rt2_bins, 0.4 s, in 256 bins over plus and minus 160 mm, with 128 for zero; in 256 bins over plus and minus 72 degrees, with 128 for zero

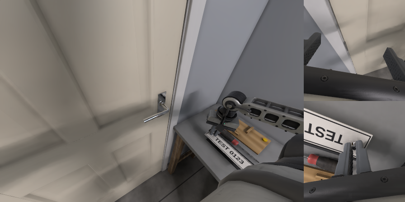R 263 -445 884, 0 0 -100, 78 63 -1, 8. L 222 445 1326, 83 -15 -54, -34 -90 -28, 110. Base. Head -26 41. Camera 116 -37 1365, 68 -33 -66, -44 -90 0

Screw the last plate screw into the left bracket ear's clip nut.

0 128 128 123 128 128 117 255 128 128 128 128 128 128 0 128 128 128 128 128
